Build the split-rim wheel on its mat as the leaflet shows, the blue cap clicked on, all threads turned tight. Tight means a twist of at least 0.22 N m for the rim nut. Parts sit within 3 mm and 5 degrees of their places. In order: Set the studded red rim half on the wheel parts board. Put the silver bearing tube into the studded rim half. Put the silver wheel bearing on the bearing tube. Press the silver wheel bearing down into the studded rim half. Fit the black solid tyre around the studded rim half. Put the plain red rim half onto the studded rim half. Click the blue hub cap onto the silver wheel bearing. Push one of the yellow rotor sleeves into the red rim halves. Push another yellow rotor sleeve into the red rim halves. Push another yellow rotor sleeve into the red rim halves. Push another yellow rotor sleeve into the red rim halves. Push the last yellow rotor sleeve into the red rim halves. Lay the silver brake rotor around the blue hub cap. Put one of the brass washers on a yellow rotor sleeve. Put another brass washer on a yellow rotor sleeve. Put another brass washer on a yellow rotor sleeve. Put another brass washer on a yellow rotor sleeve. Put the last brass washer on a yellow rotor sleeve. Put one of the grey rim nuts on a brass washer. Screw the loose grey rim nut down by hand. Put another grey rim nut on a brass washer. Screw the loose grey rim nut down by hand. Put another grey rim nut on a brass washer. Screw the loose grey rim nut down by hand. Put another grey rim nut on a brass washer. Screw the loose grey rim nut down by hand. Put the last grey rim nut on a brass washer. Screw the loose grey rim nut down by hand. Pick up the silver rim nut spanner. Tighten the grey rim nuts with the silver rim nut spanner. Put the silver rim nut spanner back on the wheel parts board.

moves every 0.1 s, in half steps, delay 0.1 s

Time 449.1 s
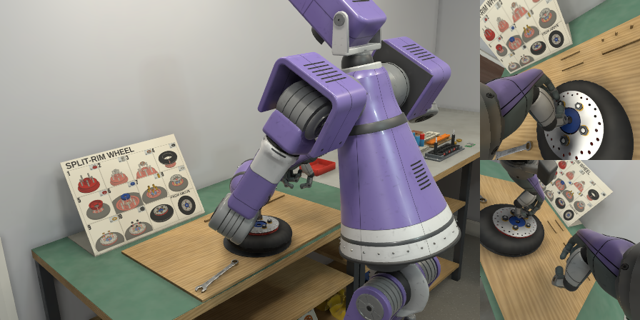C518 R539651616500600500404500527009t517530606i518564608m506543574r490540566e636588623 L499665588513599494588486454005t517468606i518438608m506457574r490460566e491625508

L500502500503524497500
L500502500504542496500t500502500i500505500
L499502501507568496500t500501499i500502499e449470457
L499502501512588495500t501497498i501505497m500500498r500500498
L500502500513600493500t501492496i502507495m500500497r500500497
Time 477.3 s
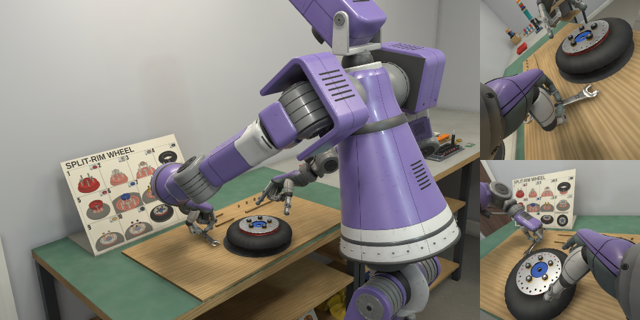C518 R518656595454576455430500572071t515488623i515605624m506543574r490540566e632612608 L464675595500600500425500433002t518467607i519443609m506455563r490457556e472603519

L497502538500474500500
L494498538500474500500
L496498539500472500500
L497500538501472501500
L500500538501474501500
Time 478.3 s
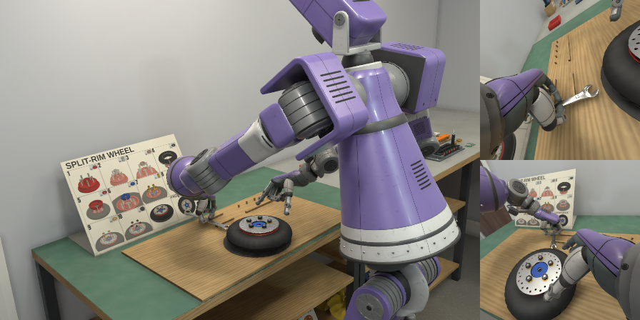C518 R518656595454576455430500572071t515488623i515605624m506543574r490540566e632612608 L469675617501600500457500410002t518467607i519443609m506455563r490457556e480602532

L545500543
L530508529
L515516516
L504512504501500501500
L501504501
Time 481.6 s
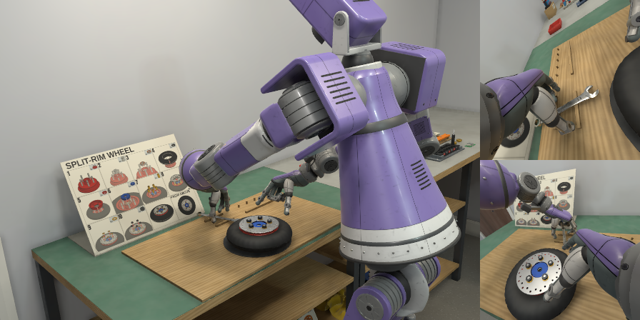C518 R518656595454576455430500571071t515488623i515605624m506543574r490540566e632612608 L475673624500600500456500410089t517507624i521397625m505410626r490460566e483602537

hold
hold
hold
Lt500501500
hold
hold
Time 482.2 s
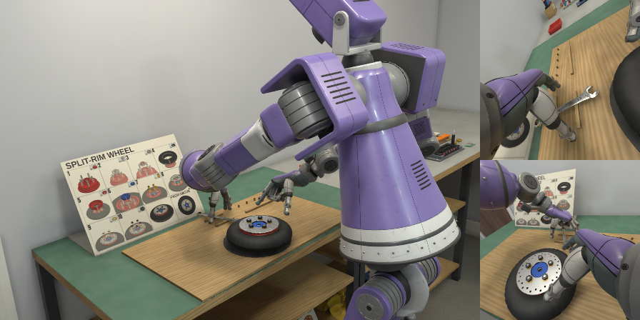C518 R518656595454576455430500572071t515488623i515605624m506543574r490540566e632612608 L475673624500600500456500410096t515512623i524395624m507394625r490460566e483602537

L501494499t500492502i500507502m500503500
L503490497500502500500t500486502i500513502m500508500e489492494
L502490496t500485501i500515501m500512500e487492495
L500490497500502500500t500489500i500511500m500512500e490496495
Lt500491499i500509499m500512500
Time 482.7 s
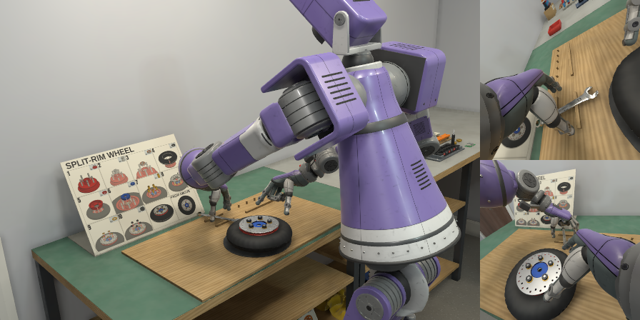C518 R518656595454576455430500572071t515488623i515605624m506543574r490540566e632612608 L476671623500600500455500410077t515498625i524409626m507404625r490460566e480601535

Lt500489500i500511500m500512500
Lt500487500i500511500m500512500
Lt500488500i500512500m500512500
Lt500490500i500512500m500512500
Lt500491500i500512500m500512500
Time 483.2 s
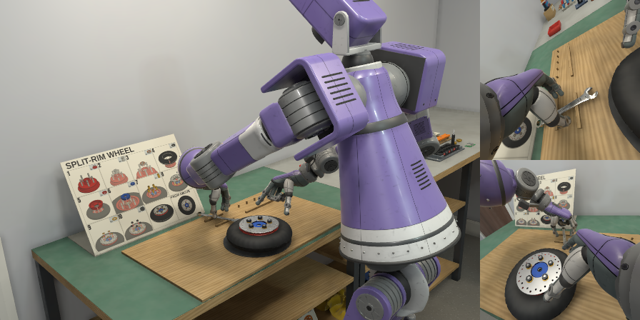C518 R518656595454576455430500571071t515488623i515605624m506543574r490540566e632612608 L476670623500600500455500411043t515482624i524425626m506422625r490460566e480601535

Lt500491500i500506500m500511500
Lt500497500i500504500m500505500
Lt500496500m500503500
Lt500498499i500503499m500502499
Lt500492498i499505499m500505499r500499498
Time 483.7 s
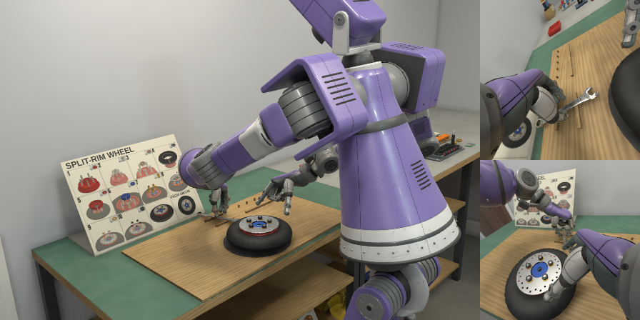C518 R518656595454576455430500572071t515488623i515605624m506543574r490540566e632612608 L476670623500600500455500411022t515472624i524435625m506434625r490460566e480601535

Lt500499500i499500500m500501500r500499500
Li500498501r500500501
hold
hold
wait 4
L501510501
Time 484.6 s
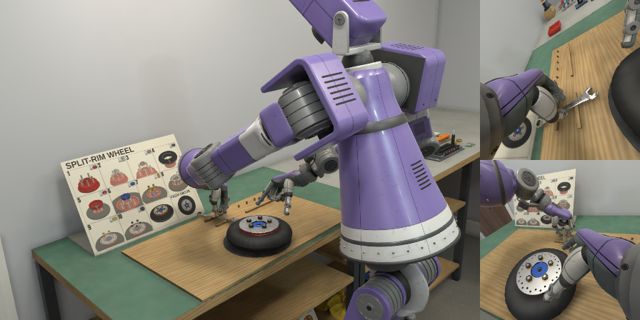C518 R518656595454576455430500571071t515488623i515605624m506543574r490540566e632612608 L476670623500600500455500411021t515471624i524435626m506436625r490460566e480601535

L501520501500502500500
L501524501
L500518500
L500510500
hold
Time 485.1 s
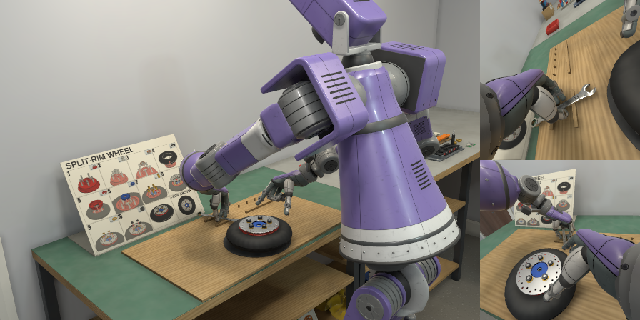C518 R518656595454576455430500572071t515488623i515605624m506543574r490540566e632612608 L476675623500600500454500411021t515471624i524435626m506436625r490460566e483602538

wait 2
Lt500495500i500507500m500505500
hold
Lt500495500i500507499m500505500
Lt500495500i500507499m500505500
Lt499500500i500502500m500505500
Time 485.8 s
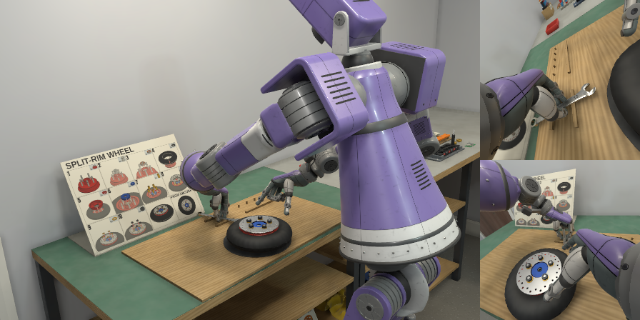C518 R518656595454576455430500572071t515488623i515605624m506543574r490540566e632612608 L476675623500600500454500411011t515467625i524441626m506440625r490460566e483602538

Lt500496499i499502499m500502499
Lt501487495i498505497m499504497r500500498
Lt502478492i498509496m499507495r500500497
R500504500 L500492500t502477491i498511496m499509495
R500512500 L500476500t502479492r500500497
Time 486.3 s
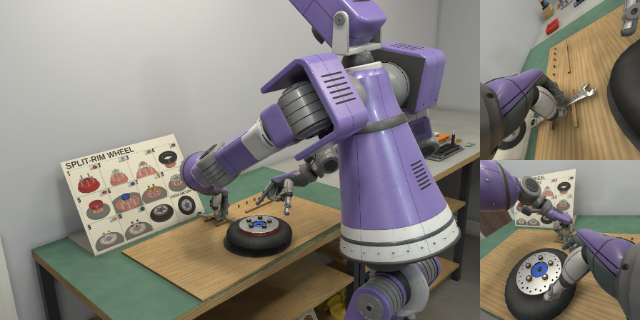C518 R518656595454576455430500572071t515488623i515605624m506543574r490540566e632612608 L476675623500600500454500411008t515466624i523442625m506442625r490460564e483602537

R500520500 L500458494500496500500r500500497
R500522500 L502446482499488501500
R503524500 L504448466500478503500r500499497
R503522500 L509466454501468504500
R501516499 L513482447500464506500
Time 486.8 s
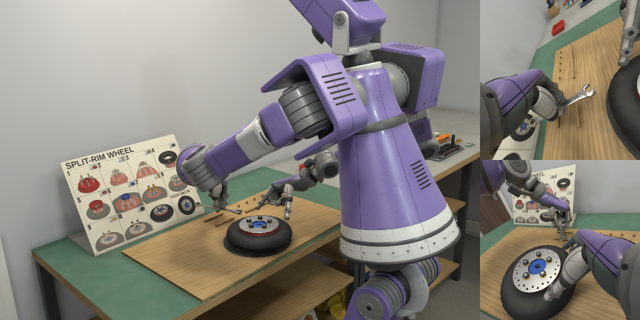C518 R518662596454576455430500571071t515488623i515605624m506543574r490540566e632614606 L476664619498600500465499406008t515465624i523442625m506442625r490459560e472600523

R500508500e497498503 L515486445500462506500r500499497
L513484447500460506500
L512484445500460506500
L511484447498462504500r500499499
L511484447497462506500
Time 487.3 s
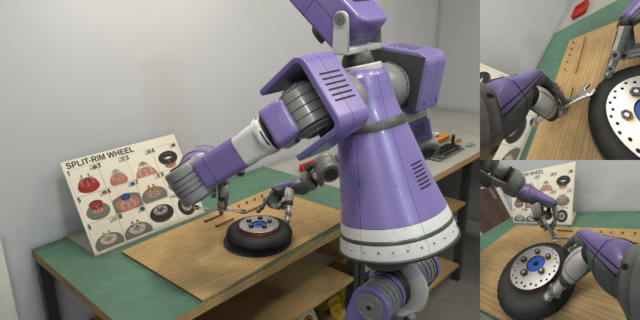C518 R518663596454576455430500571071t515488623i515605624m506543574r490540566e632613606 L479660604492600498500498400008t515465624i523442625m506442625r490458557e468603506

L509484448497462506500
L509486448497462506500
L509484448497460506500e502510476
L511484447495462507500
L511486447494462505500
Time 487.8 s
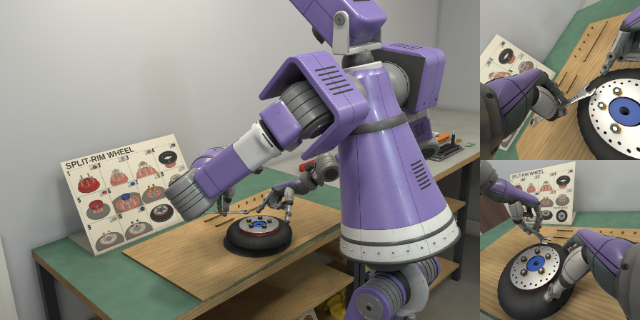C518 R518663595454576455430500571071t515488623i515605624m506543574r490540566e632614606 L482655589489599493534497406008t515465624i523442625m506442625r490457556e469606498

L509486448494462505500
L508488449494464505500
L509490454494466503500
L507502463494474503500
L505520479496486501500
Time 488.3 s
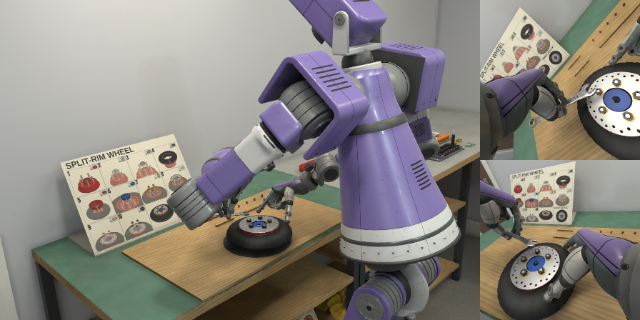C518 R518663596454576455430500571071t515488623i515605624m506543574r490540566e632614607 L484652576488598485563496422008t515465624i523442625m506442625r490457556e472610496

L503526492499494501500
hold
L500504500
hold
hold
R500506500 L501502501
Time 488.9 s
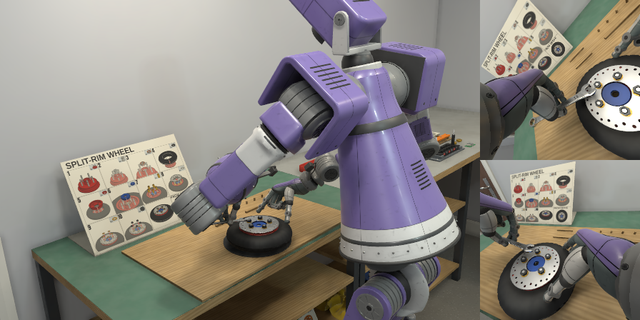C518 R518663596454576455430500572071t515488623i515605624m506543574r490540566e632614607 L484656574488598484566496425008t515465624i523442625m506442625r490457556e473611495

R500512500 L501504501501502499500
R499516499 L501504501503504500500
R499514499 L500504500503504500500
R500514500 L501504501503504500500
R500516500 L501504501503504500500
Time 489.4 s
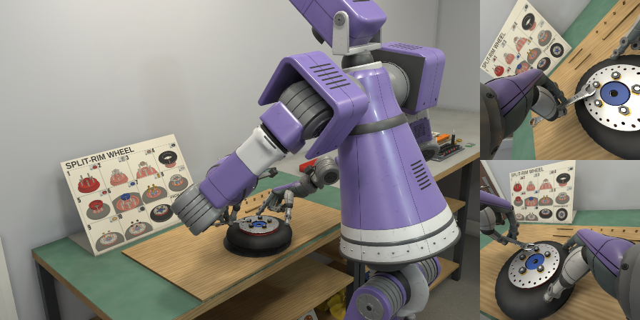C518 R518666596454576455430500571072t516487623i516605624m506543574r490540566e631615606 L484657574488598485564497424008t515465624i523442625m506442625r490457556e473611494

R501516499 L501504501503504500500
R500514497t497502501 L499504501503504500500
Ri498500500 L500502503
Rt495503501i497500500 L501502504
L501500504
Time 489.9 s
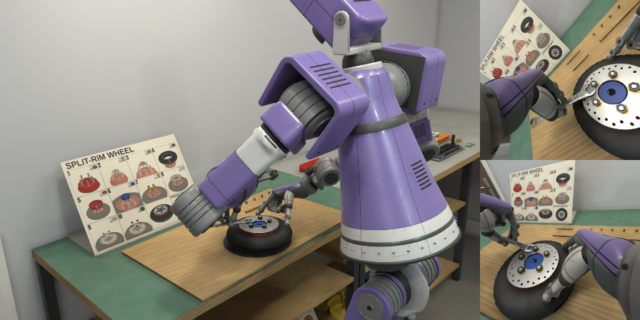C518 R518666596453576455430499571073t518486623i517605624m506543574r490540566e631615606 L485658575487598488562498422008t515465624i523442625m506442625r490457556e473611493

Rt495503501 L501500504
Rt495503501
Rt494504501i497501500 L503500506
hold
L501500501e496496504
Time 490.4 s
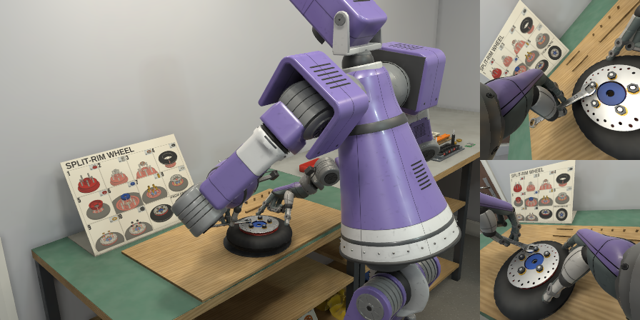C518 R518666596453576455430499571073t517486623i516606624m506543574r490540566e631615606 L485658576487598488562498422008t515465624i523442626m506442625r490457556e473612494

Rt494505501i497500500 L501500501
Rt494505501
Rt493505501 L500498503
hold
Rt493505501 L500500503t502480493i498512495m500509496
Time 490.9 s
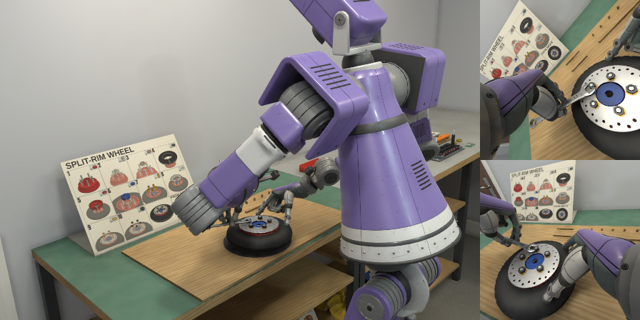C518 R518666596453576454430500571073t516487623i515606623m506543574r490540566e631615606 L485658576487598488562498422008t515465624i523442626m506442625r490457556e473611494

hold
Rt493506501
Ri497499500
hold
Ri498499500 L501500504
R500516500 L504502507
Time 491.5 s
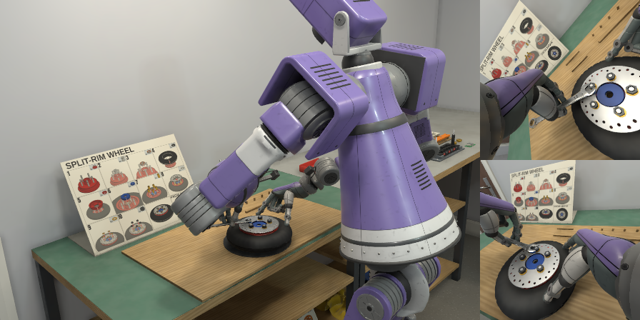C518 R518666595453576454430500571073t515487623i515606624m506543574r490540566e631615606 L486658576487598488562498422008t515466624i523442625m507442625r490457556e473611495

Rt493507501 L507504510
L507504510
L502502509500502500500
L498500507500506500500
Rt493508502 L494500508501514499500
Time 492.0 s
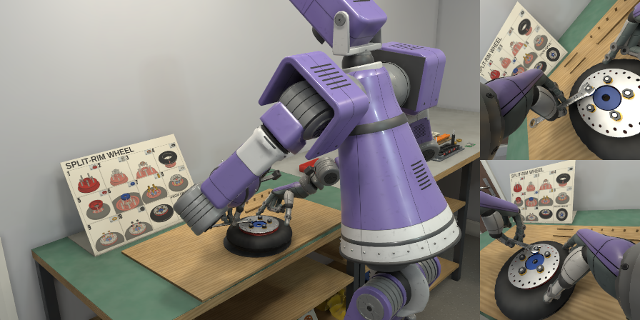C518 R518666596453576454430500571073t515486622i515605624m506543574r490540566e631615606 L487659578487598488561498421008t515466624i523443625m507442625r490457556e473612496

L492500512501524499500
Rt493509502 L492500515500530500500
L491500517500532500500
Ri499500500 L492500518500534500500
Rt493509502 L492500518500532500500
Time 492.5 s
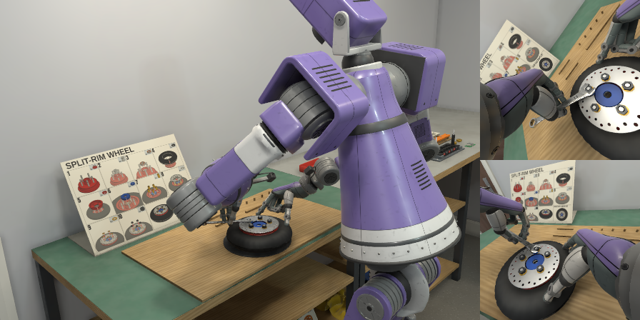C518 R518666596453576454430500571072t515487623i515606624m506543574r490540566e631615606 L484659582484598492538498408008t514466624i523443625m507442625r490457556e470608494

L494500517500528500500
L497500514501522499500
L498500507501512499500
Rt493509502
L500500503m499507497
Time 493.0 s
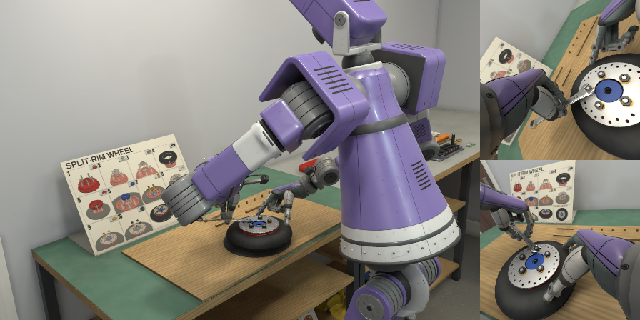C518 R518666595453576454430500571072t515487623i515606624m506543574r490540566e631615606 L483659584484598495523499403008t515466624i523443625m507443625r490457556e468605493

hold
L498500504500502500500
Rt492509502 L498500510500512500500
L498500515500522500500e487480507
Ri498498501 L498498513500518500500e490484507
L500498508
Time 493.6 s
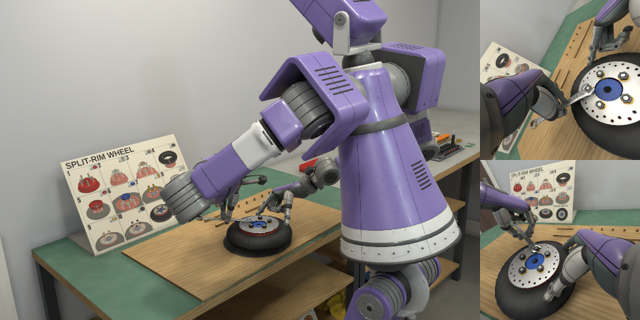C518 R518666595453576454430500571072t515487623i515606624m506543574r490540566e631615606 L483659586483598496513499401008t515466624i523443625m506443625r490457556e466602494

hold
hold
Rt493510502
Ri499498501
hold
hold
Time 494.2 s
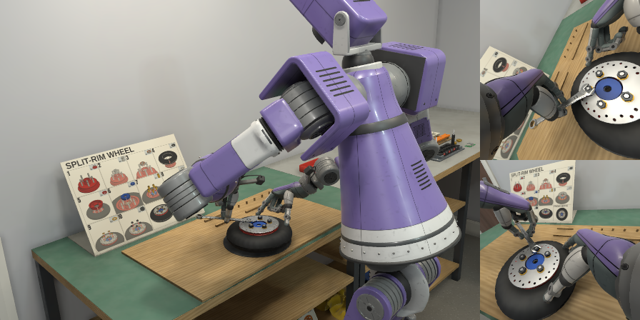C518 R518666595454576454430500571072t515487623i515606624m506543574r490540566e631615606 L483659586483598496512498401008t515466624i523443625m506443625r490457556e466602494

L500500508500510500500
L499500514500520500500
L498500515500520500500
Rt492510502 L499500514501516499500
hold
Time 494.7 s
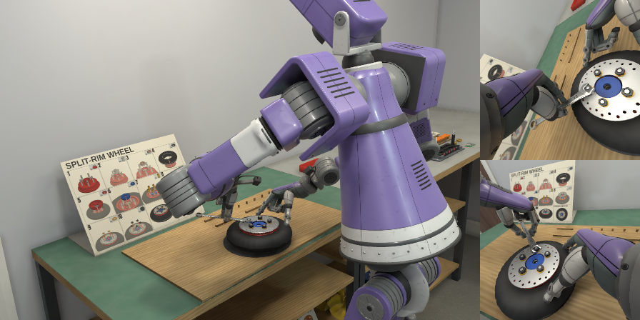C518 R518666596453576454430500571072t515487623i515606624m506543574r490540566e631615606 L483659588482598499499498400008t515467624i523443625m506443625r490457556e465601495

L500498506
hold
Rt492511502
Ri499498501 L500500506500502500500
L501500510500510500500
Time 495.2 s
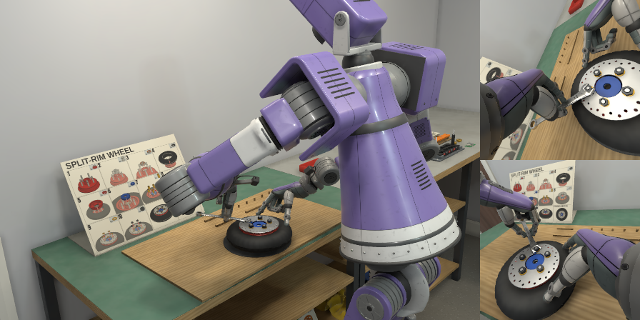C518 R518666595453576454430500571072t515487623i515606624m506543574r490540566e631615606 L483659588482598499497498400008t515467624i523443625m506443625r490457556e465600495

L502500514500518500500
L501500516500520500500
L502498514501516499500
hold
Ri499496501 L501500507t502477491i499510496m500505498
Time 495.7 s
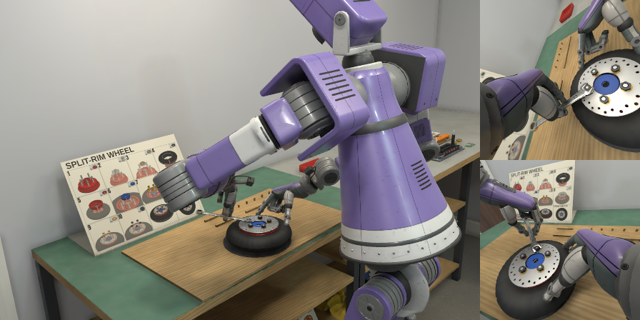C518 R518666595453576455430500572072t516488623i515607623m506543574r490540566e631615605 L483659591482598501484499401008t515467625i523443625m506444624r490457556e464598496

hold
hold
hold
Rt491510502i500495502
hold
Rt490510502
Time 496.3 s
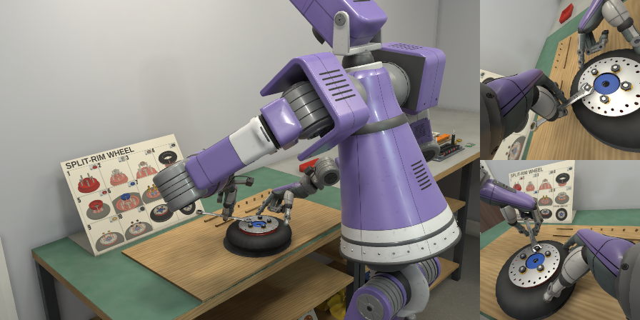C518 R518666595453576455431500572072t516488623i515606623m506543574r490540566e631615605 L483659591483598501484499401008t515467624i524443625m506444625r490457556e464598497

Ri500495501
Ri500495501 L501498504499498499500
L501498504499496499500
Ri500494502 L501498504500496500500
Ri500492502 L501498501500494500500
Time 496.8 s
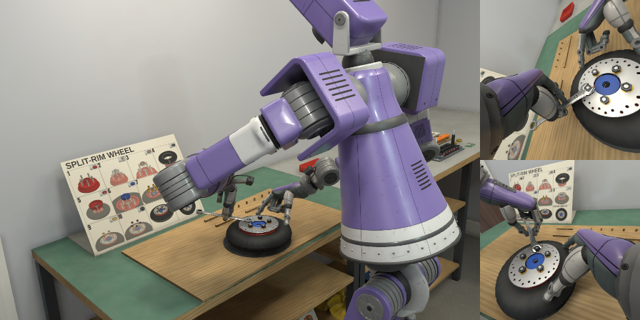C518 R518666595453576455431500572072t516488623i515606623m506543574r490540566e631615605 L483659591483598500486498401008t515467624i524443625m506444625r490457556e464598497

Rt489510502i500490503 L500498500500494500500
Ri500489503 L499500501500494500500
Ri500488503 L499500501500494500500
Ri500486504 L496498501500494500500
Rt489511502 L489496500
